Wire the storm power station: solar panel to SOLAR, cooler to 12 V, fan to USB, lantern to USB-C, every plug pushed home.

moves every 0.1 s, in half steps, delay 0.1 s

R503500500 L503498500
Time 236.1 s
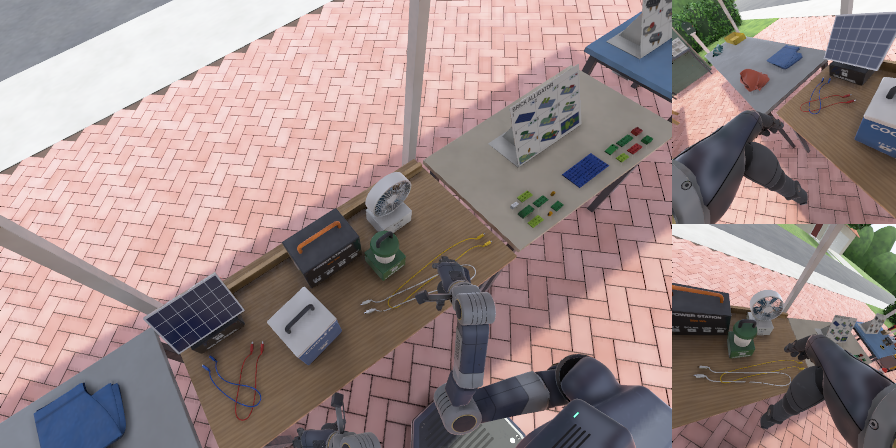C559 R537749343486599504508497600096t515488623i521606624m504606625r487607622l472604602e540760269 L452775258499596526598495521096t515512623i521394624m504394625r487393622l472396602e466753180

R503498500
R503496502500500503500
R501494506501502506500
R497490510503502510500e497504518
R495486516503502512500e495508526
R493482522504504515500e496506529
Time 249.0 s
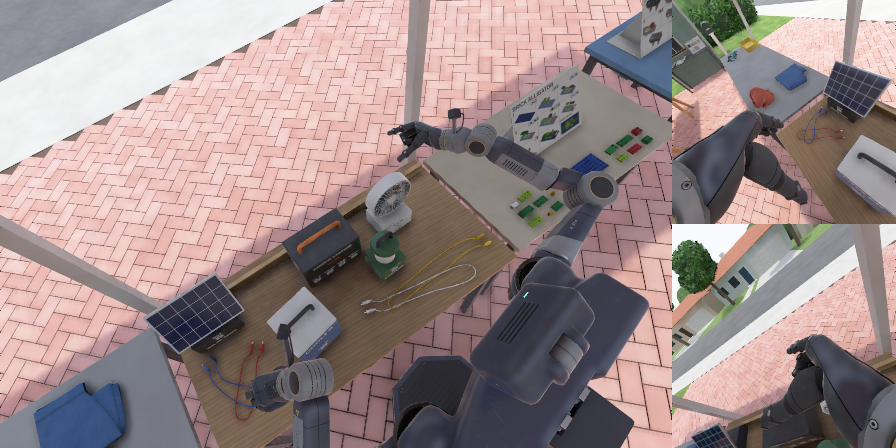C559 R516713440408533480484513598072t515488623i515605624m506544575r490540567l478539562e633714387 L432733285495597526594495533096t515512623i521394624m504394625r487393622l472396602e455711209

Rl501500498
Rl500500498
Rl500500499
Rt500502500i500496501
R502510484503496500500t500510501i500484501
R502526467504492499500t500513501i500483497
R503544449509490497500t500513499i500486493
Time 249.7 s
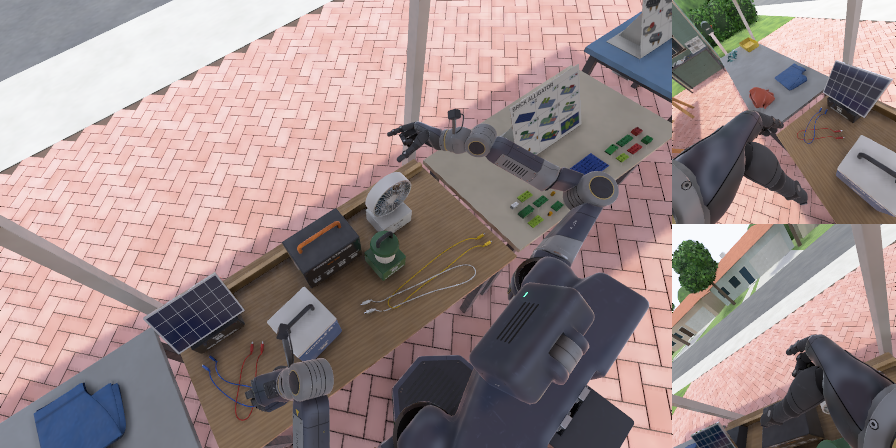C559 R515714439408533479482513598065t515491624i515599625m506544575r490540566l479539560e634715387 L432733286496597526594495533096t515512623i521394624m504394625r487393622l472396602e455711209

R505556434513486496500t500512493i501487483
R503564424513482496500t500513485i501489486e523538483
R502568419513480496500t500511485i501490491e523536483
R502570419514480494500t501511489i501491498
R502570419514482494500t501512495i501489500
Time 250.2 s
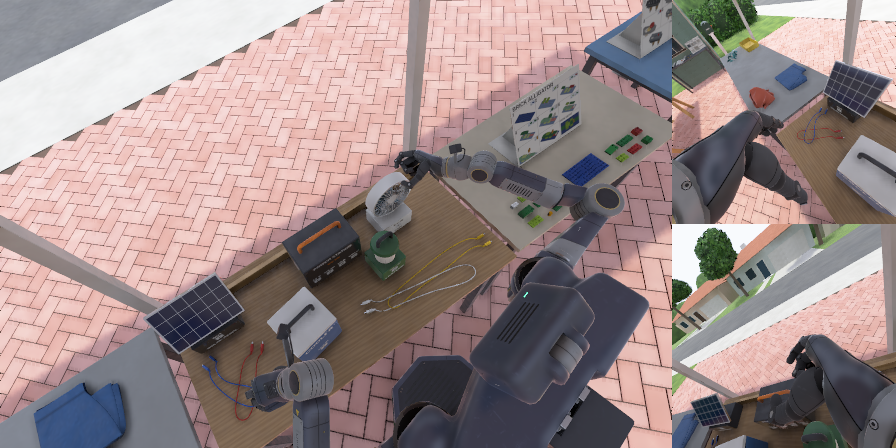C559 R516729422413539470469504595031t516513611i516575608m506544575r490540566l479539560e640723382 L432733285496597526594495533096t515512623i521394624m504394625r487393622l472396602e455711209

R502570419514482494500i500495500
R503570418511480494500t501507500i500499500
R503570418511480494500t500504498i501494497m500500498r500500498l500501498e514538480
R502568419514480494500t500498500i500497500m500500499r501500500l500500499e507528484
R502568419514480494500t500501500r500500501e506526486
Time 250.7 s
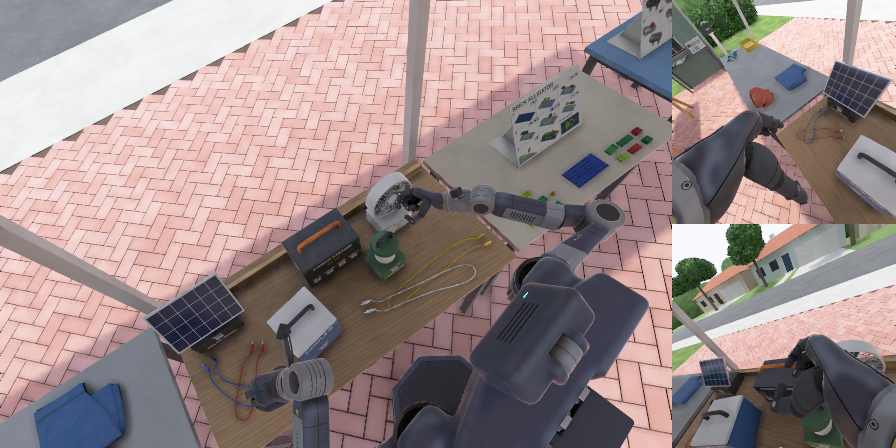C559 R516749399421548461453494588013t517527606i517566607m506544574r490540566l479539560e645735376 L432733286496597526594495533096t515512623i521394624m504394625r487393622l472396602e455711209

R502570419514482494500i500500501m500500501r500500501e506528486 L501500499
R502570419514482494500t501509497i502491496m500500499r500501498l501501499e501530487
R503568418513480496500t501502500i500501500m500500501r500501500l501500500
R502570419513480493500i499502501l500500501
R498574424514482492500r500500501
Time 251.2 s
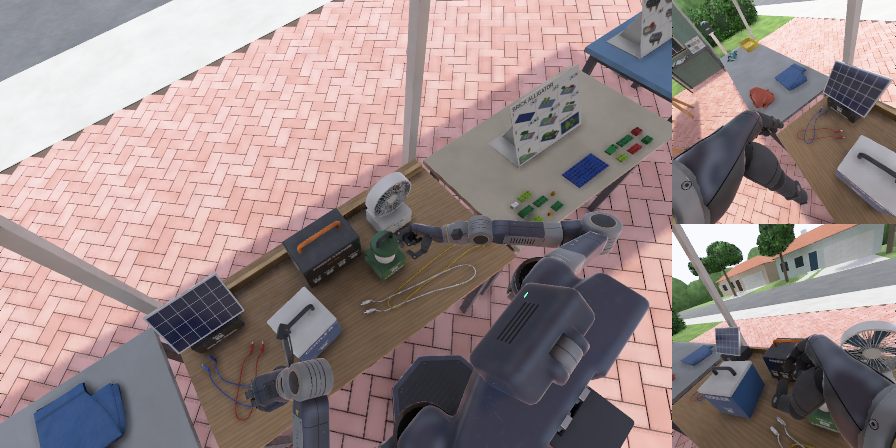C559 R517769377431557455438485577005t517531605i519560606m506543573r490541565l479539559e646743372 L432733286496597526594495533096t515512623i521394624m504394625r487393622l472396602e455711209

R490580436513484490500
R482588453513488487500
R469592477514492483500
R459594496513496482500
R455594508511500480500
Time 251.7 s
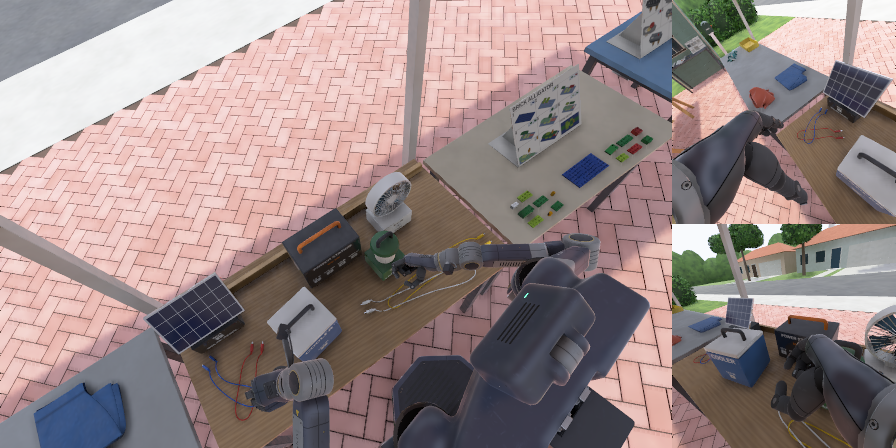C559 R512793363444569455427484566010t518529606i518564608m506543574r490541566l478539560e639763367 L432733285496597526594495533096t515512623i521394624m504394625r487393622l472396602e455711209

R453592515510502479500
R453590518510502479500
R453592518513502479500
R453592518513502479500
R452590517511502480500e422536498
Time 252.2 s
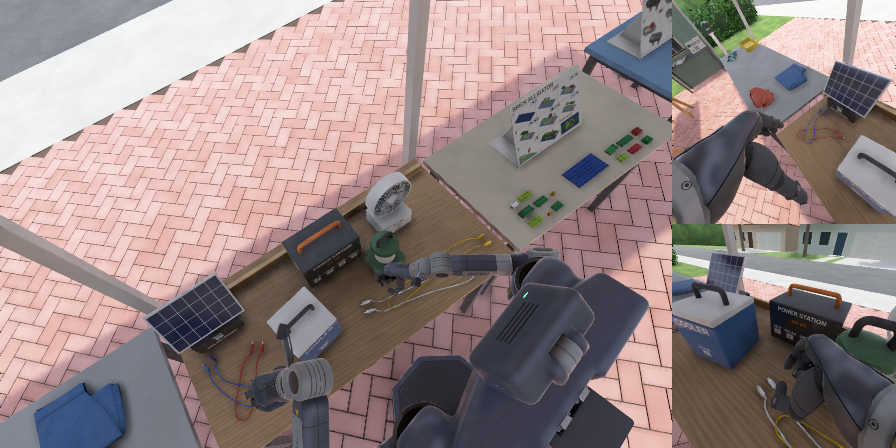C559 R500819367459583462424492565010t518529606i518564608m506543574r490541566l478539560e620780367 L432733286496597526594495533096t515512623i521394624m504394625r487393622l472396602e455711209

R456586515511502483500e426528500
R459580515510502485500
R467562513509502486500
R479542510507502490500
R490520507
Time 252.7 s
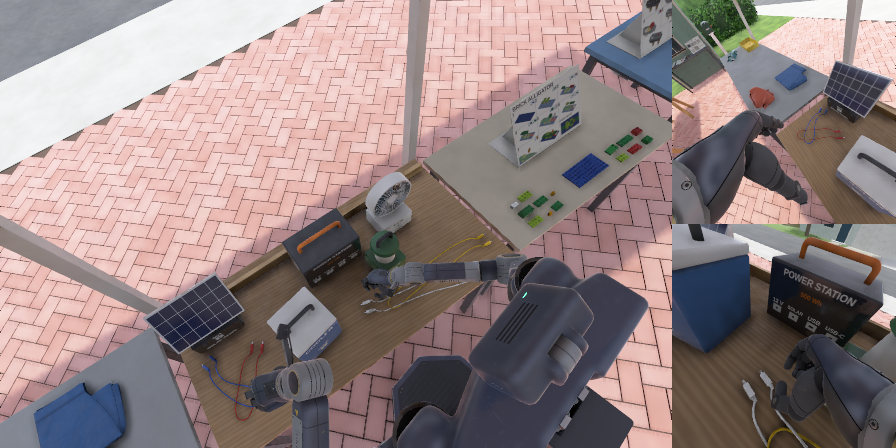C559 R488842371474592470424500565010t518529606i518564608m506543574r490541566l478539560e601787367 L432733286496597526594495533096t515512623i521394624m504394625r487393622l472396602e455711209

R497506503
hold
hold
hold
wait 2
R503498503
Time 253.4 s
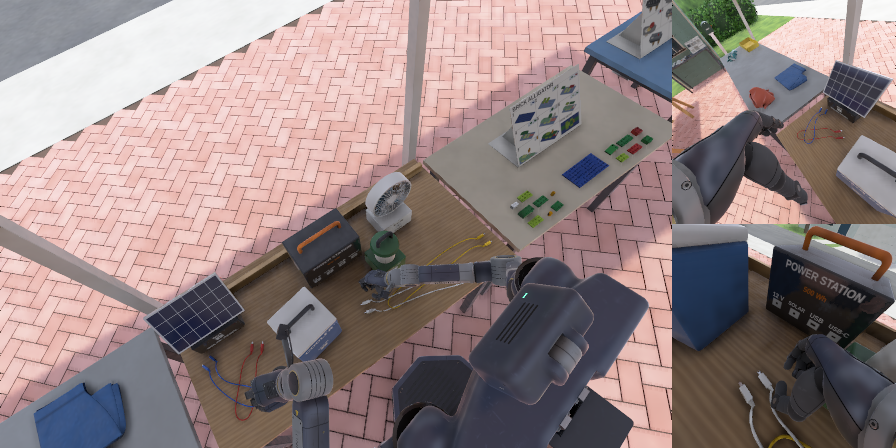C559 R487845372475593472424500565010t518529606i518564608m506543574r490541566l478539560e598788367 L432733285496596526594495533096t515512623i521394624m504394625r487393622l472396602e455711209

hold
hold
hold
R493514490500498500500t500498500i500503500
R485532482500496500500
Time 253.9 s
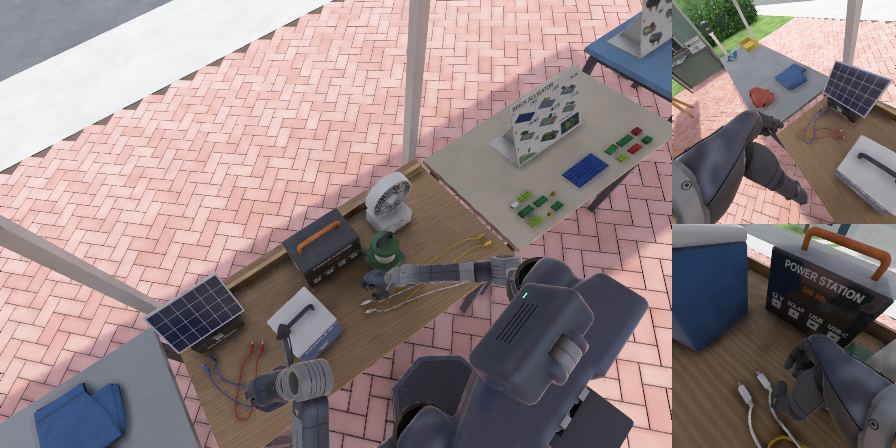C559 R487846372475593472424500565010t518529606i518564608m506543574r490541566l478539560e598788367 L432733285496596526594495533096t515512623i521394624m504394625r487393622l472396602e455711209

R482540479500494500500
R486540483
R492534489500498500500
R497530494
R500524497
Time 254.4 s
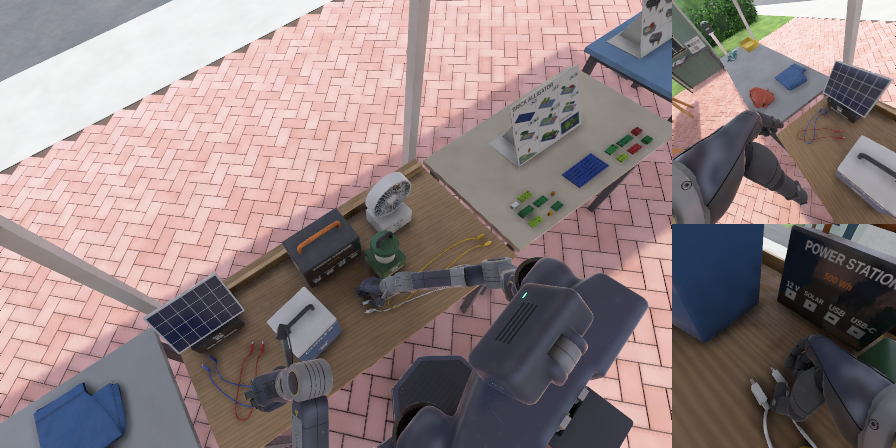C559 R482856368477593470422501562013t518527606i518567608m506543574r490541566l478539560e592789365 L431733285496596526594495533096t515512623i521394624m504394625r487393622l472396602e455711209

R501520499
R503512500
Rt499500500
Rt499499500
hold
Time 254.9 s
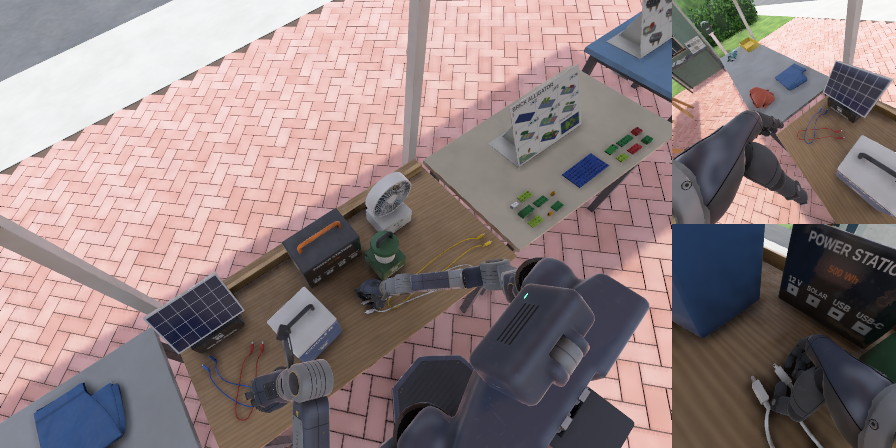C559 R482859368476593471422500562013t518527606i518567607m506543574r490541566l478539560e590790364 L432733285496596526594495533096t515512623i521394624m504394625r487393622l472396602e455711209

Rt499504501i500496501
hold
Ri500495500
Rt499503500i500495500
Ri500495500
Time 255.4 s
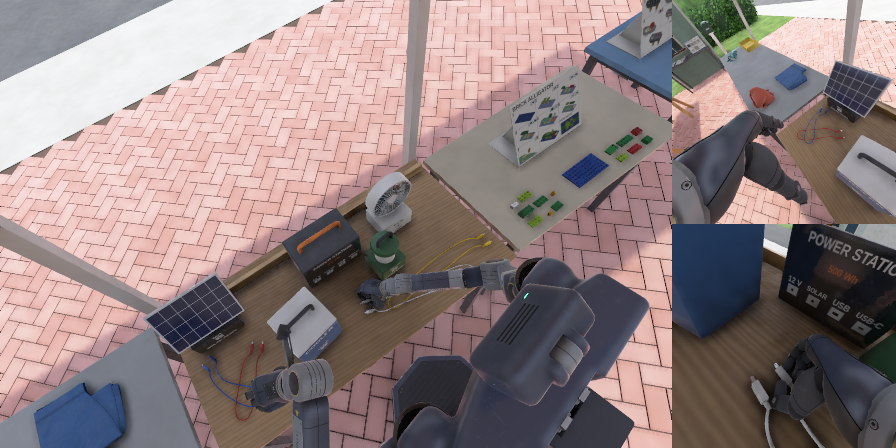C559 R482859368476593471422500562008t518530606i518563608m506543574r490541566l478539560e590790364 L432733285496596526594495533096t515512623i521394624m504394625r487393622l472396602e455711209

Rt499503500i500495500
Rt499503500i500495500
Rt499499500i500495500
Rt500500499i500499499m500500499l501500499
Rt500503498i500498498m500500497r500500497l501500497
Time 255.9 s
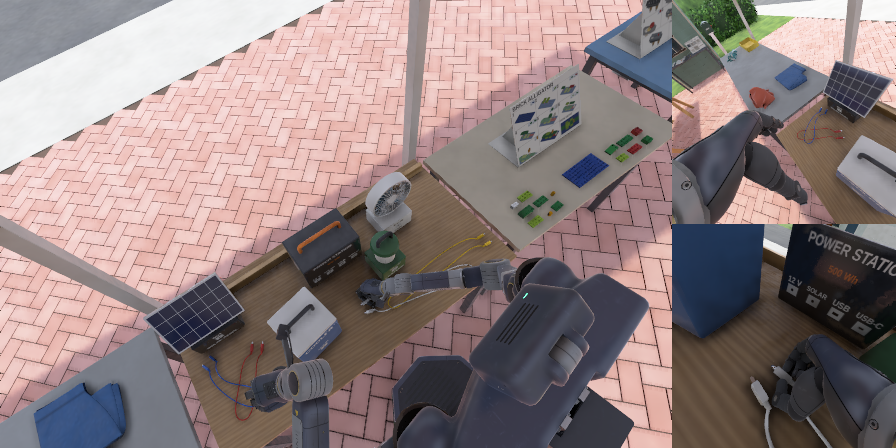C559 R482859368476593471422500563004t518531606i518558608m506543574r490541566l478539560e590790364 L432733285496596526594495533096t515512623i521394624m504394625r487393622l472396602e455711209

hold
Rt500503500m500500497r500500497l501500497
Ri501497500m500500497r500500497l500500497
hold
Rt500502500m500500497r500500497l500500498
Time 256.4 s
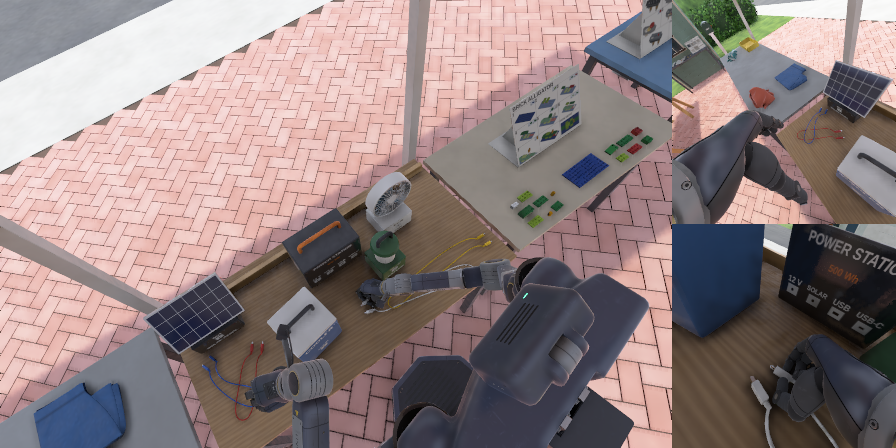C559 R482859368476593471422500563002t518534605i519558607m506543570r490540562l479539555e590790364 L432733285496596526594495533096t515512623i521394624m504394625r487393622l472396602e455711209

R503502497t499503499i500495499m500500497r500500497l500501498
R503498497t500508497i501491496r500501498e499496507
R503490497t501513494i502487493m500501498r499501498
R503482500m500501498l500501499
R503476500t502510496i502490495m500501497r500501498
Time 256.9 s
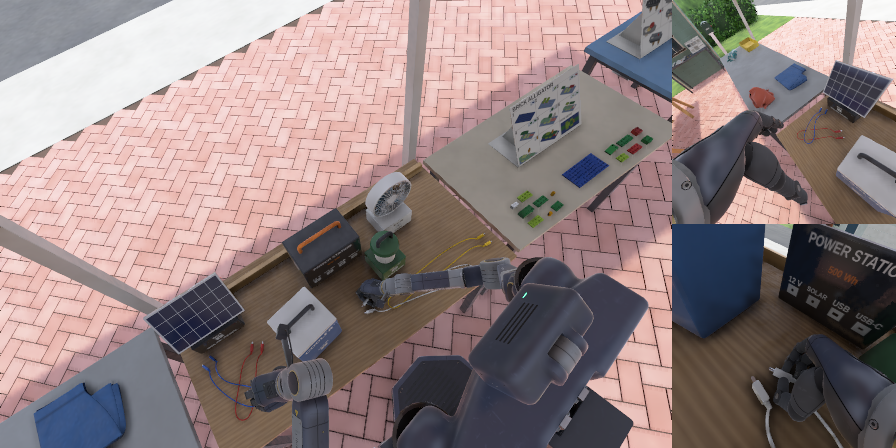C559 R482858368477593471422500562000t517535605i519556607m506544566r490541558l479540553e591789365 L431733286496597526594495533096t515512623i521394624m504394625r487393622l472396602e455711209

R503466500t502505498i500494497r500501498l500501498
R503458500
R501460499r500501499l500501499
R501468499t502506497
R503482500
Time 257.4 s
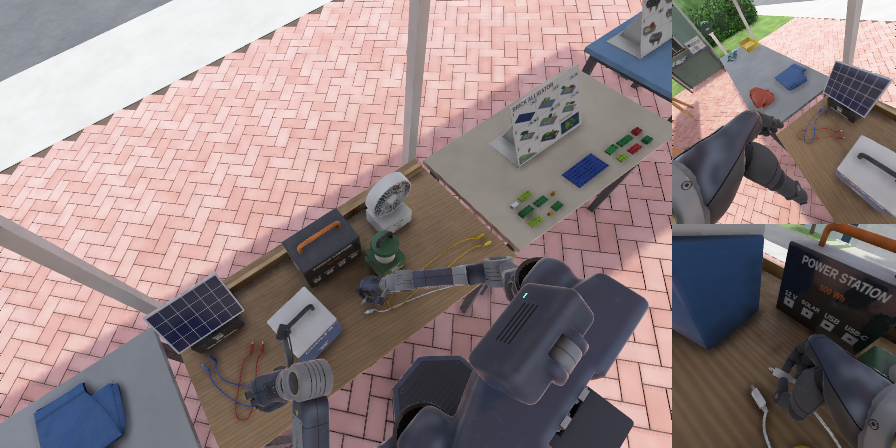C559 R482849368477593471422500563001t518534606i519556608m506545563r490542556l478542551e593788366 L432733285496596526594495533096t515512623i521394624m504394625r487393622l472396602e455711209

hold
R503498500
hold
R503496500
R513480501497502503500e513494507
R524460504491506506500
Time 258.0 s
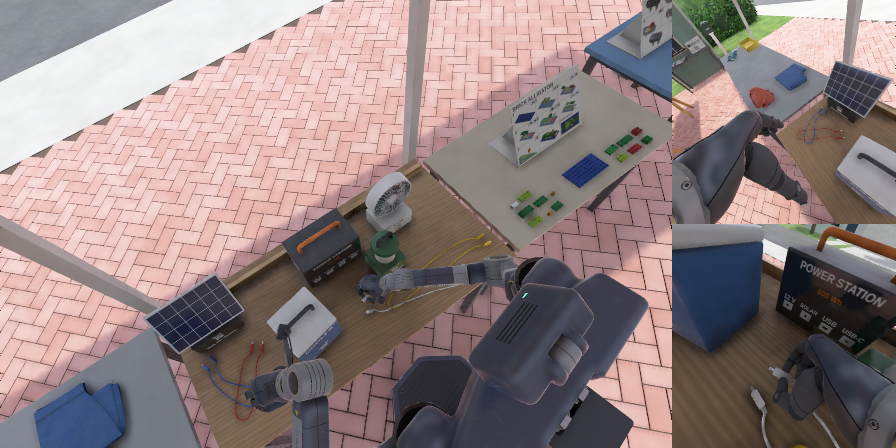C559 R482847368477593470422500563001t518534606i519556608m506545563r490543556l478542551e593788367 L432733285496596526594495533096t515512623i521394624m504394625r487393622l472396602e455711209

R535438507484508507500
R545424509482510507500t501507497i501493496
R551414509480512508500t501509496i501492495
R554412509479512510500t501510495i502490494e561482502
R554410509479512510500t502512495i502489494e558478505
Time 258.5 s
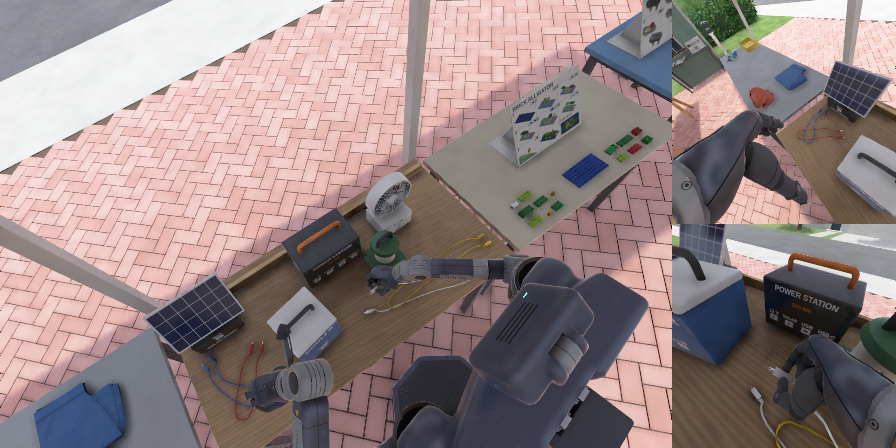C559 R493827370466585460428504570001t518535606i519556608m506545563r490543556l478542551e606786366 L432733285496596526594495533096t515512623i521394624m504394625r487393622l472396602e455711209

R552410510479512507500t502513494i502488493e554478500
R551410509477512508500t503514493i503487492e551478497
R551410509479514510500i502486491e550476496
R551412509480512508500
R548414509482510510500
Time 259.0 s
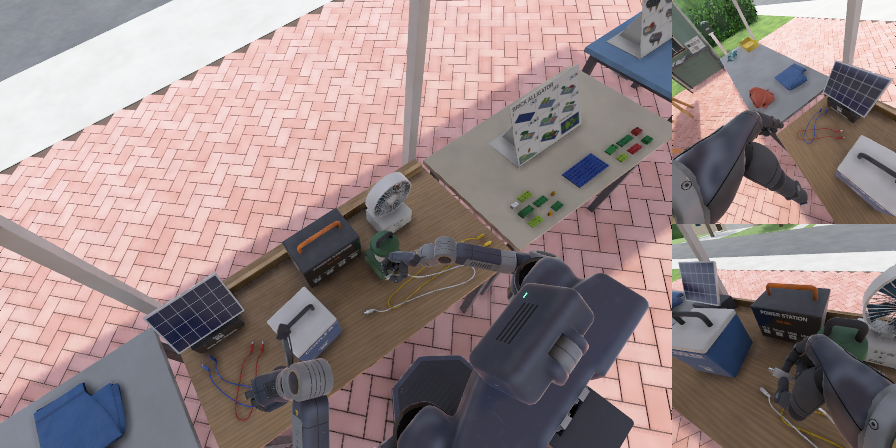C559 R506802372453573450437512577000t517535606i519556608m506545563r490543556l478542551e622781365 L432733286496596526594495533096t515512623i521394624m504394625r487393622l472396602e455711209

R545416509483508511500
R540418509487508513500
R534420509490506513500
R532424507493504513500
R530428507496504513500e523484494
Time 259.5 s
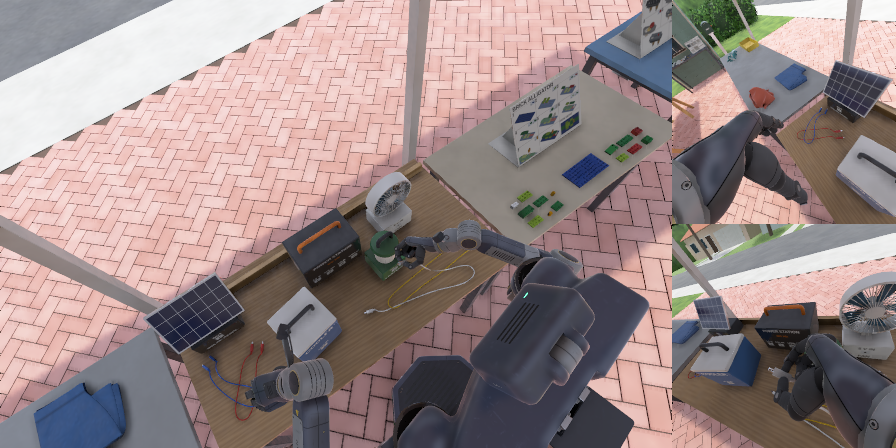C559 R516779374442561446442515580000t518535606i520556608m506545563r490543556l478542551e631776361 L432733285496596526594495533096t515512623i521394624m504394625r487393622l472396602e455711209

R527428507497504514500e520484497
R525428509496504516500t503512494i502488492m500501499e517488497
R527428507496502516500t503507497i501492495r499501499
R528428509497502514500t503508496i502491495
R527428507497504514500t502510495i502490494
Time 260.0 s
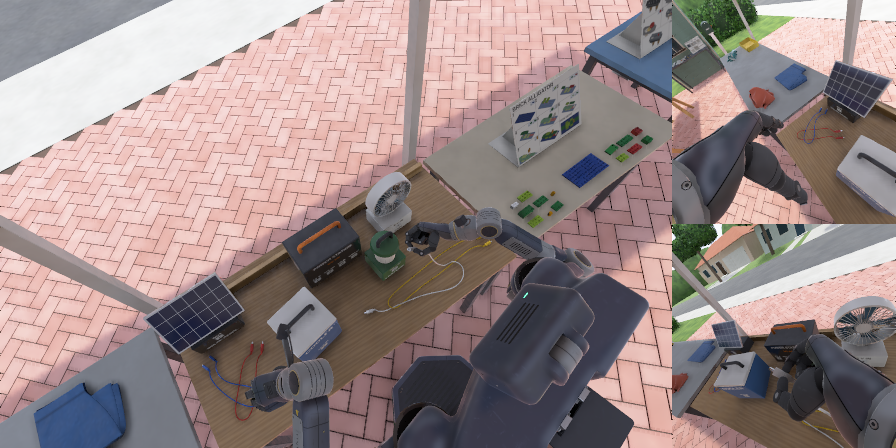C559 R523759377432551446443510581001t518535606i519556608m506545562r490543556l478542551e637772360 L432733286496597526594495533096t515512623i521394624m504394625r487393622l472396602e455711209

R527430507496504516500t502512494i501488493
R527430507496504516500t502513493i501487491e511486500
R525428509497502514500t503514493i502486491
R525428509497502514500e499494510
R525428509496504516500e480514511
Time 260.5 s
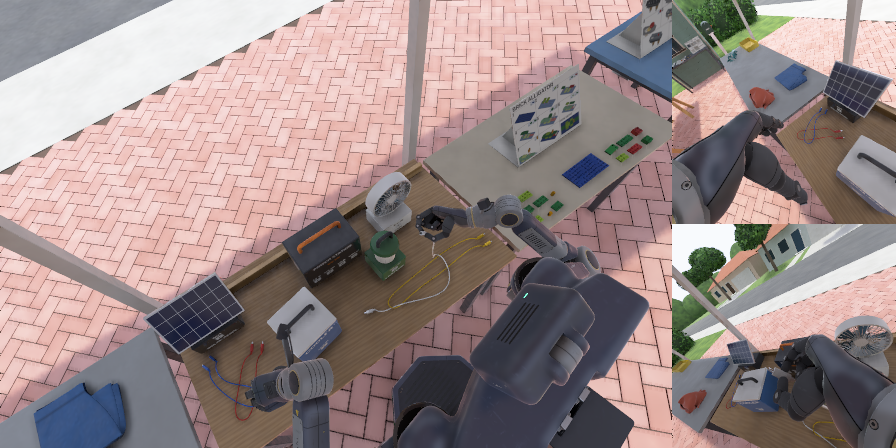C559 R530739379425540448445505583000t518535606i520556608m506546562r489543556l478542551e640768360 L432733285496596526594495533096t515512623i521394624m504394625r487393622l472396602e455711209

R525430506496504516500t502510496i501490494e472518514
R525430506497502514500t502511495i502490494e484502518
R525430506497502514500t502512494i503488493e498486518
R527430507496504516500t502508496i502492495e491490523
R525434506496504513500t501507497i501493496e487492524
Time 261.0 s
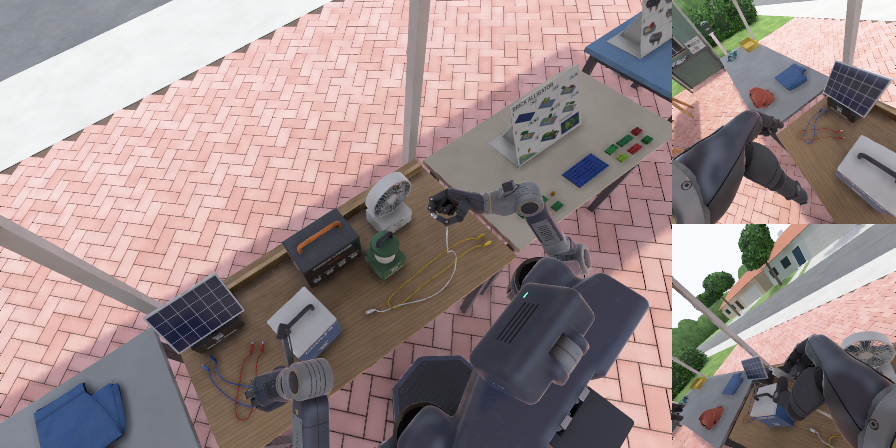C559 R536720382418528450448500585001t519535606i519556608m506546562r489543556l478542551e637769365 L432733286496597526594495533096t515512623i521394624m504394625r487393622l472396602e455711209

R520448506497502511500t502508497i502492495e494488517
R513464504497502508500t501507498i501493496
R507480501t501506498i501494496
hold
hold
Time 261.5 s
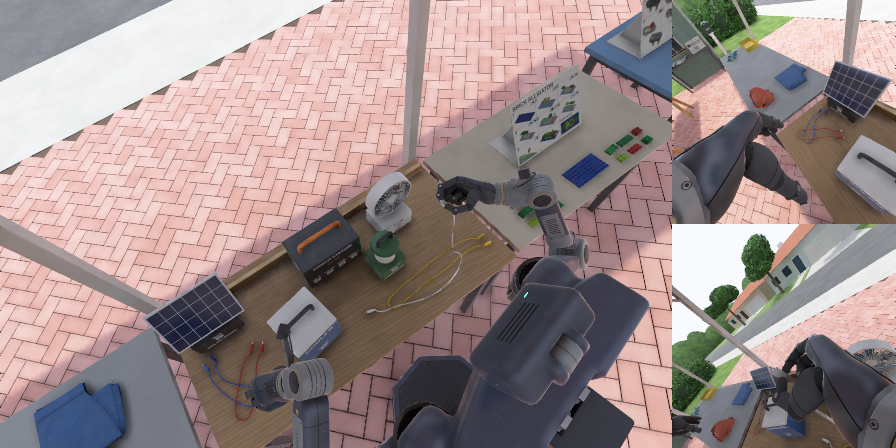C559 R540709383415521451449499586002t519534606i519556608m506546562r489543556l478542551e636766369 L432733286496597526594495533096t515512623i521394624m504394625r487393622l472396602e455711209

hold
hold
R503500497
hold
R503500497
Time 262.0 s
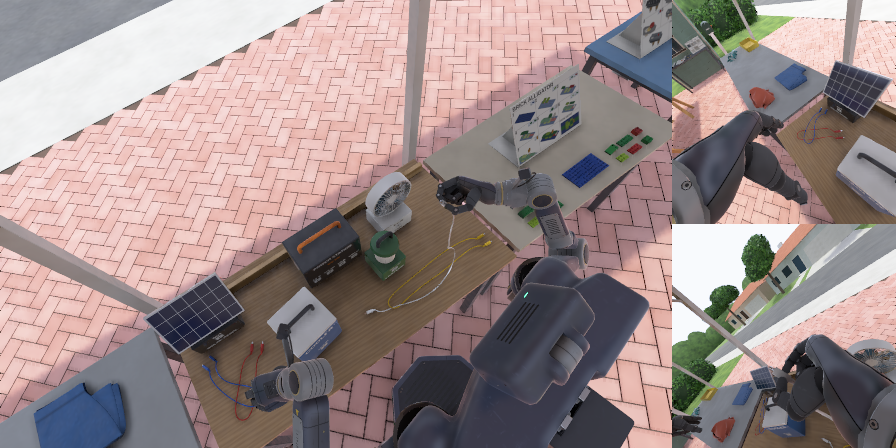C559 R540709383415520451449499586002t519534606i519556608m506546562r489543556l478542551e636766369 L432733286496597526594495533096t515512623i521394624m504394625r487393622l472396602e455711209

hold
hold
hold
hold
hold
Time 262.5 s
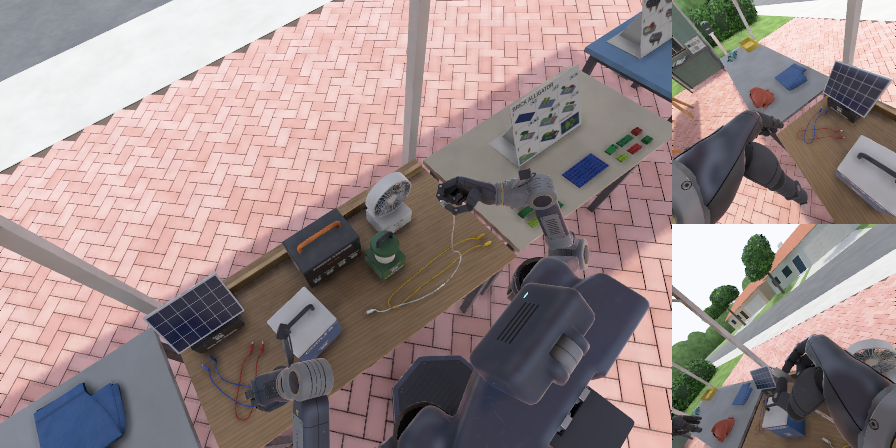C559 R540709383415520451449499586002t519534606i519556608m506546562r489543556l478542551e636766368 L432733286496597526594495533096t515512623i521394624m504394625r487393622l472396602e455711209

hold
Re474518511
Re445534521
R500498497e433536526
Re429532525
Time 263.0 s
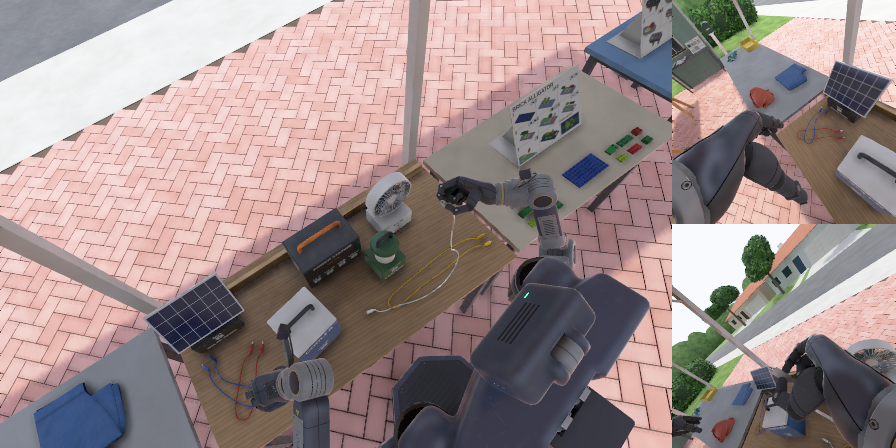C559 R540709383415520451449499586002t519534606i519556608m506546562r489543556l478542551e630770371 L432733286495597526594496533096t515512623i521394624m504394625r487393622l472396602e455711209

Re429528522
Re431522521
Re432518519
Re431514518
Re428510515
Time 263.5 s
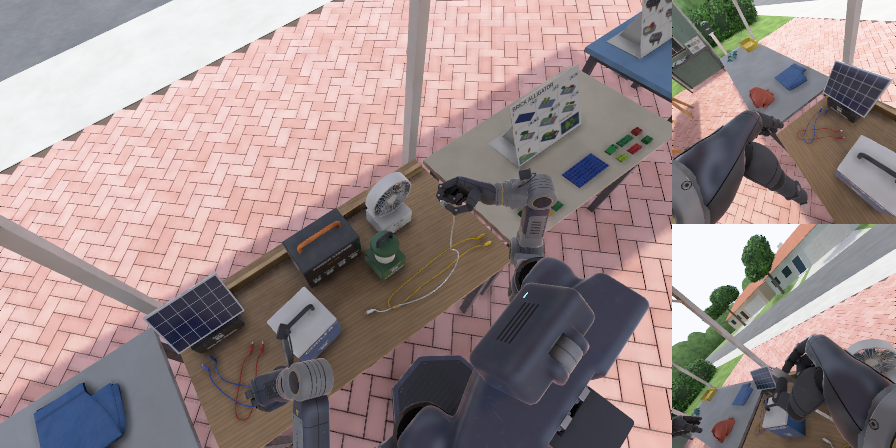C559 R540709383415520451449499586002t519534606i519556608m506546562r489543556l478542551e611776377 L432733286496597526594495533096t515512623i521394624m504394625r487393622l472396602e455711209

Re429506514
R501500499503500500500e431502512
Re429498511
R503492497e435490514
R501472496500498503500e463476522
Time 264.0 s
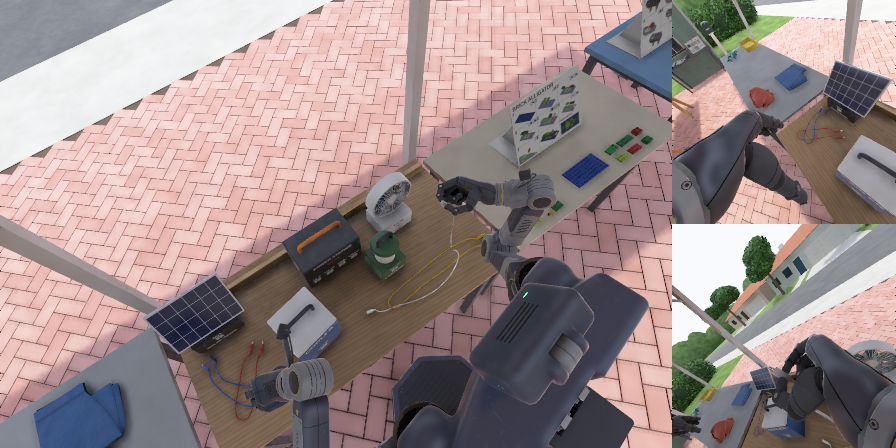C559 R540709383415520451450498586002t519534606i519556608m506546562r489543556l478542551e592778380 L432733286496597526594495533096t515512623i521394624m504394625r487393622l472396602e455711209

R500452494501496507500e486466531
R500432494503496511500
R500420492501496513500
R500416492501496513500
R497414491501496513500
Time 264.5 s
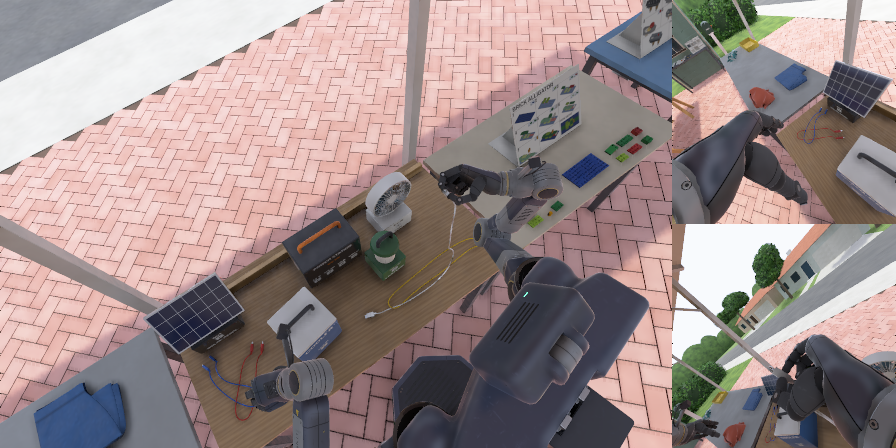C559 R539693382416514448447493585002t519534606i519556608m506546562r489543556l478542551e586766389 L432733286496597526594495533096t515512623i521394624m504394625r487393622l472396602e455711209

R497414491503496514500
R499416493503496514500
R499416493503496514500t500507497
R499416493501496513500t500506497
R499418493501496513500
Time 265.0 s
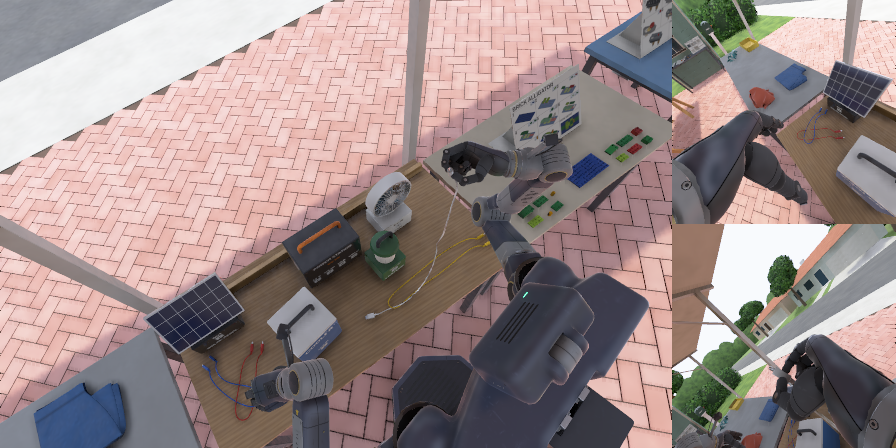C559 R538669380417506445445484582002t519534606i519556608m506546562r489543556l478542551e583749398 L432733286496597526594495533096t515512623i521394624m504394625r487393622l472396602e455711209

R499422493501496513500t501506497
R497428491501496513500
R497432491503496511500
R497438494501498510500
R499442496500498508500
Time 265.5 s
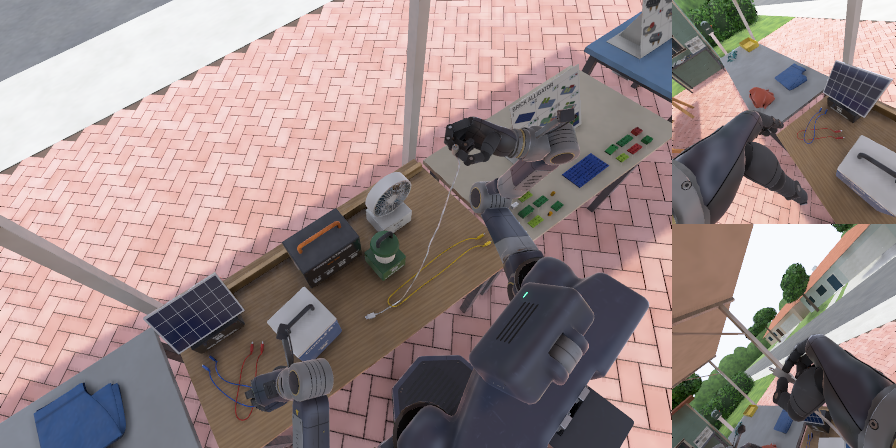C559 R537649378419498442444476579002t518534606i519556608m506546562r489543556l478542551e580733401 L432733286496597526594495533096t515512623i521394624m504394625r487393622l472396602e455711209

R500448494500498508500
R499452493501498507500
R497452494501498507500
R499452496501498507500
R499454496501498507500
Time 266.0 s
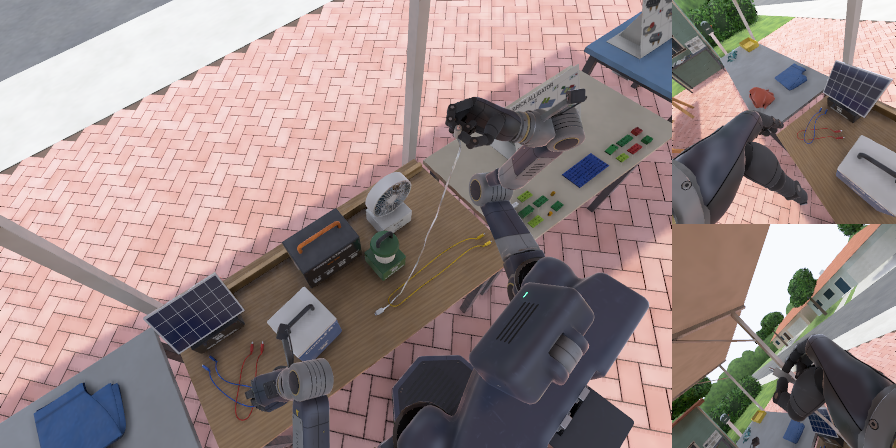C559 R535635377420494440444472578002t518534606i519556608m506546562r489543556l478542551e578722402 L432733286496597526594495533096t515512623i521394624m504394625r487393622l472396602e455711209

R499454496501498507500
R499454496500498508500
R500452494500498508500
R499452493501498507500
R497454494501498507500
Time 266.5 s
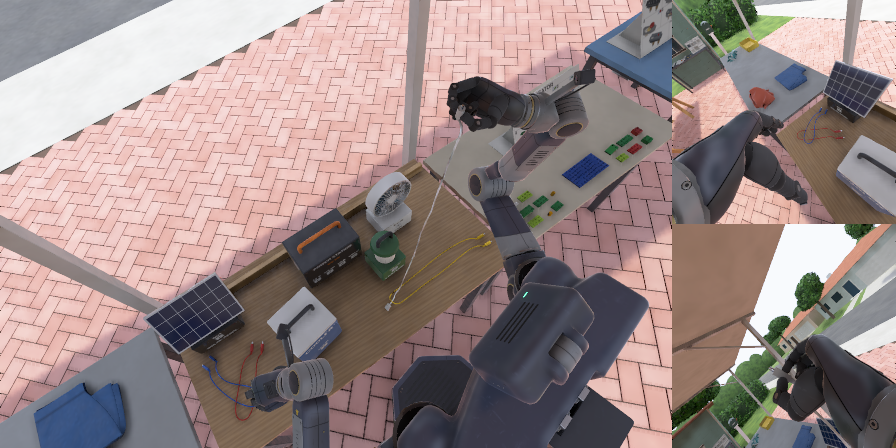C559 R534622376422489438444468576002t518534606i519556608m506546562r489543556l478542551e575713400 L432733286496597526594495533096t515512623i521394624m504394625r487393622l472396602e455711209

R499460496
R500476497500500503500e484484493
Re487494496
R504500499
hold
